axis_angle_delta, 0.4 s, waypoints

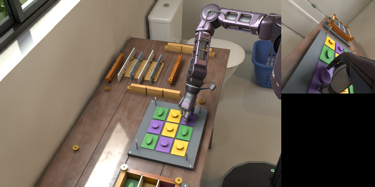R 430 -46 35, -1 0 -100, 50 87 0, 27, tips 12 13 104, 13 67 105, 5 37 58, -8 34 51, -18 33 46. Base. Camera 516 941 1076, 9 -74 -67, -100 -5 -7

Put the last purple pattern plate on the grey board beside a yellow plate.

position: 0.0 0.0 3.6; gripper: 2.7; thumb: 0.0 -0.1 0.0; index: -0.1 0.0 0.0; middle: 0.0 0.0 0.5; ring: 0.0 0.1 0.3; little: 0.0 0.0 0.2
base: 0.0 0.0 0.0
